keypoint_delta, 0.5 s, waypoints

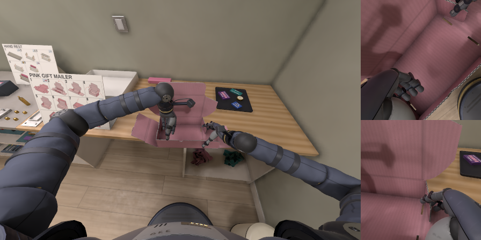R 124 521 354, -58 81 13, 16 -4 99, 96, tips 15 -12 123, 24 105 124, 2 114 122, -12 106 121, -28 104 103. L -50 481 333, -12 81 -57, -17 -58 -80, 63, tips 15 -7 125, 21 -85 125, 4 -86 125, -13 -84 122, -27 -86 109. Base. Head 0 49. Camera 1375, 0 75 66, 100 0 0

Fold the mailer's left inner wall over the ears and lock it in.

R501505504504498516496503474t501515503i497492503m502487504r500492500l501495503 L472406482460542552513512559t500500500i500498500m500500500r500496500l500497500 B500500500
